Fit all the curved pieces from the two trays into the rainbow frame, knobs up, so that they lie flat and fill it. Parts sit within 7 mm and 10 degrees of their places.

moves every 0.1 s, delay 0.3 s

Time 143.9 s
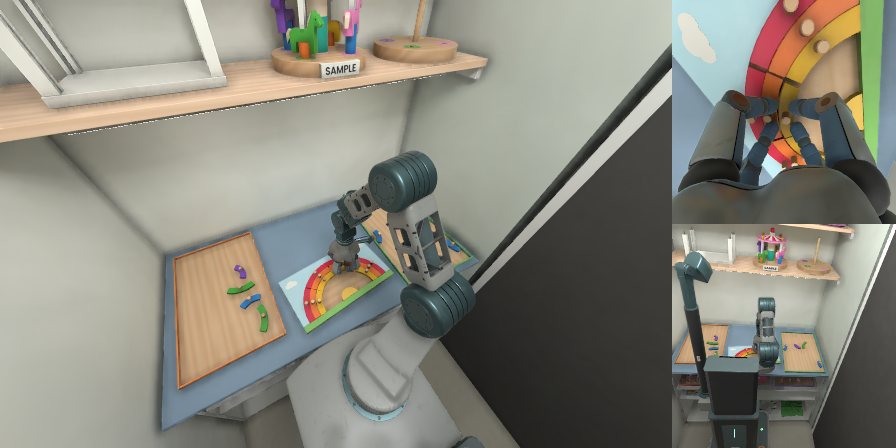C547 R507688371500600500447500415031t500475657i522500657m500526657r477500657e530564337

R486486497500494500500
R477490495500493500500e493500494
R467495493500492500500
R459498490500491500500
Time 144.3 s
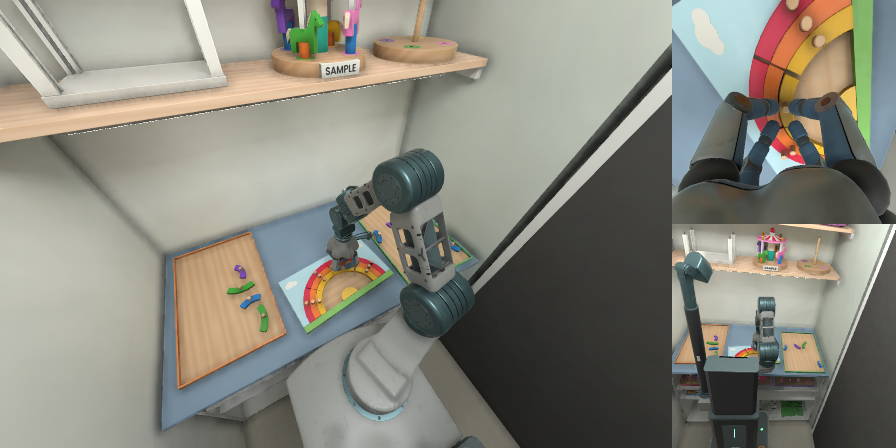C547 R504682371499600500449500414025t500478657i522500657m500522657r478500657e531561334

R453501489500491500500
R449501489500491500500
R449501488500491500500
R449501488500492500500
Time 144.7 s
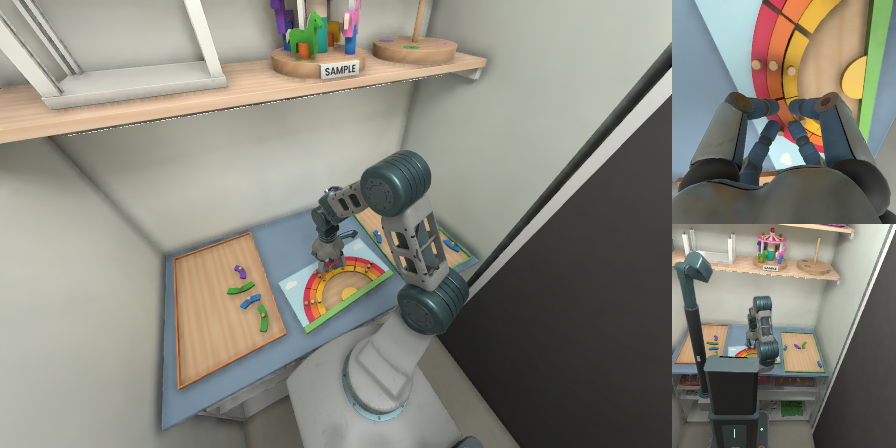C547 R490680368500600500460500408025t500478657i522500657m500522657r478500657e526562333

R449501489500492500500
R449500489500491500500
R449500488500491500500e470512499
R449501488500491500500e469512498
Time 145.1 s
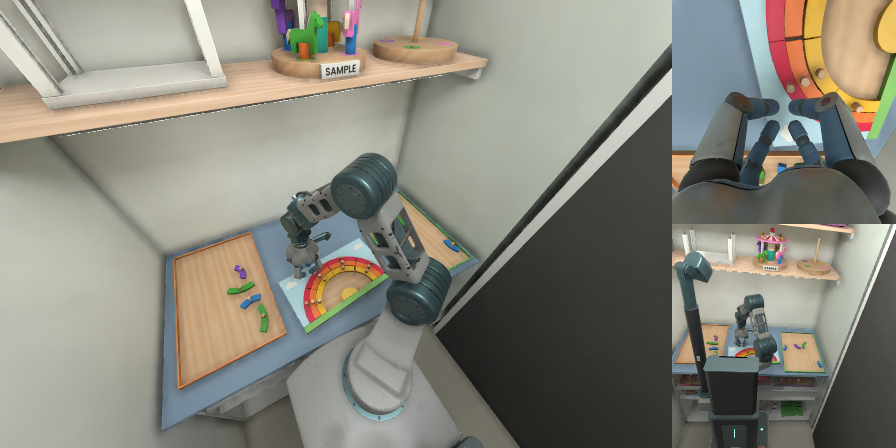C547 R468681363500600500472500404025t500478657i522500657m500522657r478500657e512564334

R449501488500491501500
R448501489500491501500
R449500489500492500500
R450500489500492500500
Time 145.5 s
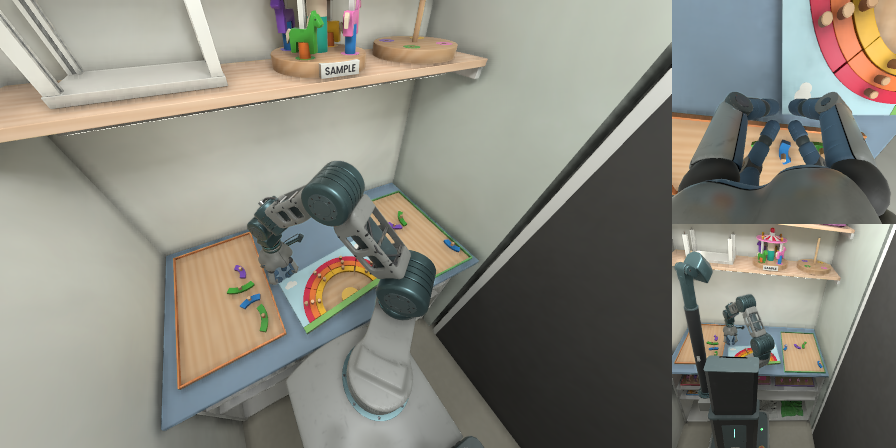C546 R447680358500600500485500401025t500478657i522500657m500522657r478500657e498568334

R452501489500491500500
R457501490500491501500
R465502492500492501500
R474504494500493500500
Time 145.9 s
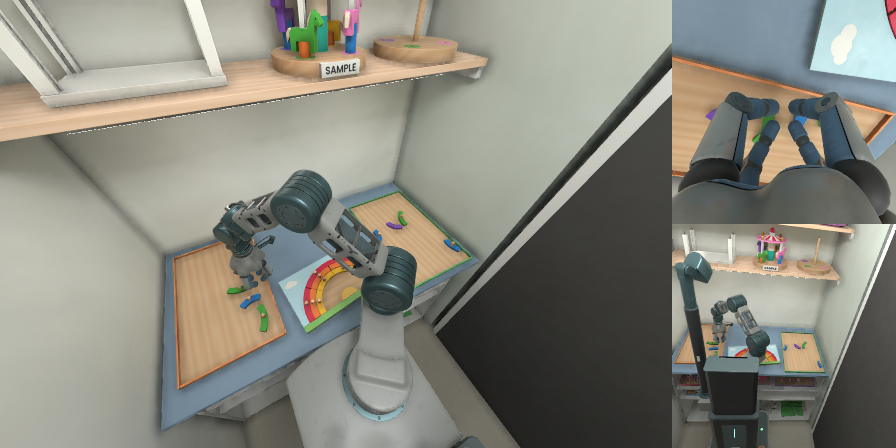C547 R426680353501600500497500400025t500478657i522500657m500522657r478500657e483573334

R484506496500494500500
R492507498
R498505500500499501500
R499503501
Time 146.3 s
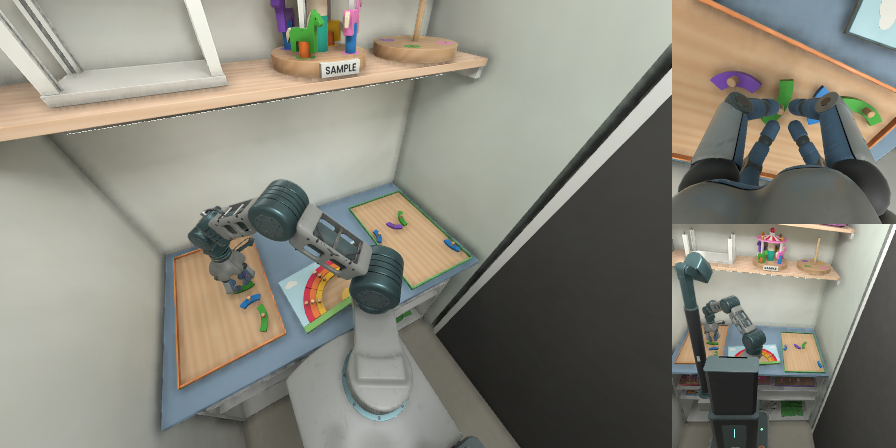C547 R413681350501600500508500400025t500478657i522500657m500522657r478500657e471578333

hold
hold
hold
R500506499500499500500
